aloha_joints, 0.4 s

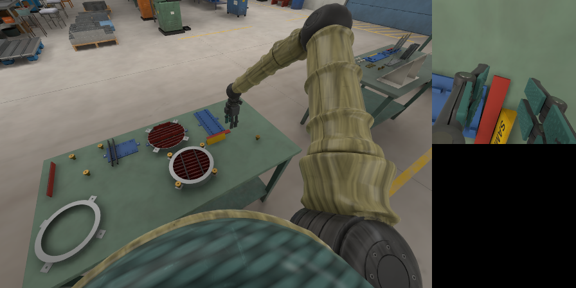R joints 118 35 16 86 -48 -42 -77, 799 -448 74, 0 0 -100, -100 -5 0, 49. Torso joints 781. Base. Camera 121 -33 776, 60 -27 -76, -41 -91 0
[2.055, 0.612, 0.276, 1.495, -0.845, -0.728, -1.350, 0.43, 0.781, 0.000, 0.000, 0.000]

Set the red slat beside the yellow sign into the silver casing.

[1.991, 0.606, 0.291, 1.464, -0.861, -0.702, -1.333, 0.35, 0.782, 0.000, 0.000, 0.000]
